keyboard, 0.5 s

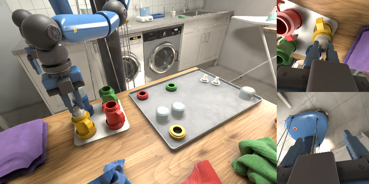R -459 277 610, 0 100 0, -100 0 -7, 94. L -223 281 331, 0 100 -1, -86 -1 -51, 20. Base. Camera 423, -4 58 81, 100 7 0

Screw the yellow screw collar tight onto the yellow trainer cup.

L> r10 z12
